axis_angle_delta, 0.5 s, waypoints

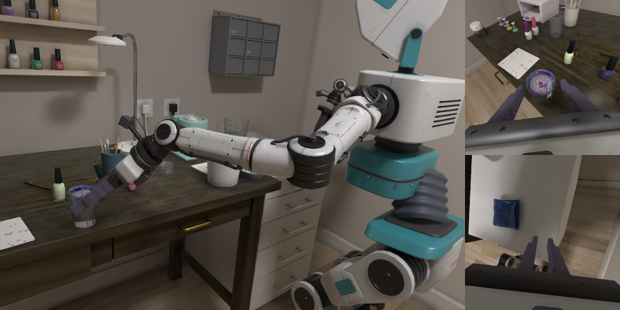R 530 -291 62, 9 33 -94, 4 -94 -33, 24. L 368 811 65, 49 56 -67, 75 -66 0, 89. Camera -371 1031 438, 71 -63 -31, -64 -76 10

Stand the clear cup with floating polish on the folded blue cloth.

right position: 0.0 0.0 0.0; rotation: -0.19 -0.46 -0.87 0.3
left position: 0.6 0.7 -0.9; rotation: 0.52 -0.08 -0.85 0.1; gripper: 8.9
